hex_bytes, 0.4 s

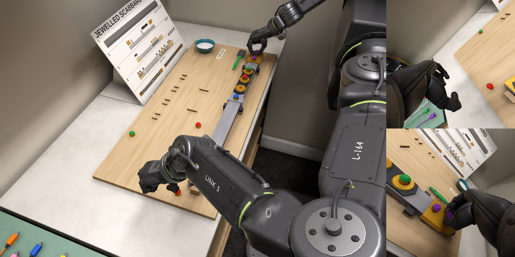R 232 676 1083, -2 100 6, -93 -4 36, 10, tips 12 26 104, 20 47 105, 5 51 106, -8 35 47, -18 35 43. L -96 616 410, 0 100 0, 93 0 -36, 22, tips 14 -15 90, 13 -64 91, 5 -36 62, -8 -34 55, -17 -33 50. Base. Camera 744, -2 71 70, 100 3 0

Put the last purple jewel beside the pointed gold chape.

8177E17F07C4816805FFF8118027F58008157FB8008008007FB8117F88008008008017FC802800800800B97800800800800800800800800800800800800800800800800800800
